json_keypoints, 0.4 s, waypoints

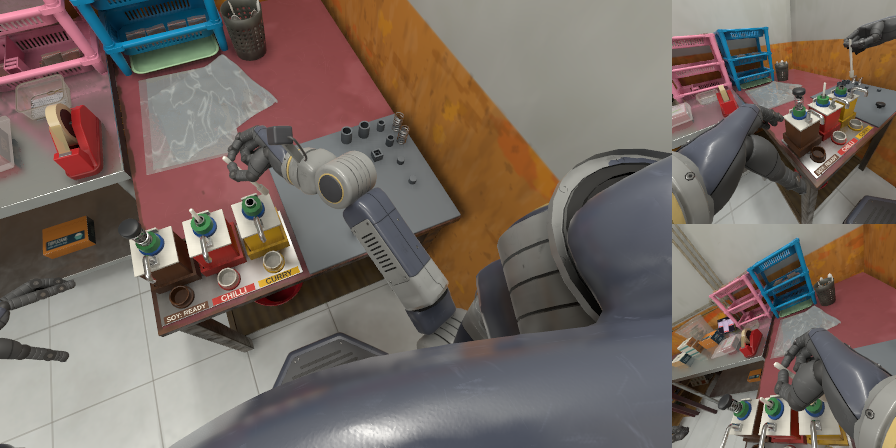R 479 27 293, 21 86 -46, 97 -25 -1, 0, tips 17 36 106, 19 54 108, 6 43 67, -10 42 60, -22 41 55. L 349 374 192, 4 -61 -79, -92 28 -26, 96, tips 15 12 123, 21 -106 124, 4 -106 125, -13 -107 122, -28 -104 102. Base. Head -22 64. Camera 90 -21 764, 41 -16 -90, -37 -93 0
{"right": {"points": [453.8, -76.2, 348.5, 469.7, 29.4, 292.8, 489.1, 24.5, 292.6], "thumb": [17.3, 35.7, 105.9], "index": [18.8, 53.9, 107.9], "middle": [6.4, 43.4, 67.4], "ring": [-9.8, 41.8, 59.9], "little": [-21.6, 40.5, 54.7]}, "left": {"points": [344.9, 447.1, 286.5, 295.8, 390.2, 176.4, 402.8, 357.3, 206.8], "thumb": [15.1, 12.0, 123.1], "index": [21.1, -105.7, 124.2], "middle": [4.0, -106.2, 125.3], "ring": [-12.5, -106.9, 121.5], "little": [-28.1, -104.4, 102.2]}, "base": [0.0, 0.0, 0.000], "head": [-0.377, 1.118]}

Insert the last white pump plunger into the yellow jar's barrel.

{"right": {"points": [453.5, -83.3, 323.7, 471.5, 30.1, 287.2, 490.9, 25.1, 287.0], "thumb": [17.6, 38.3, 104.8], "index": [19.7, 50.4, 106.1], "middle": [6.3, 44.1, 67.2], "ring": [-9.2, 41.6, 59.4], "little": [-21.3, 40.5, 54.9]}, "left": {"points": [344.9, 447.2, 286.5, 295.8, 390.5, 176.4, 402.8, 357.6, 206.7]}}
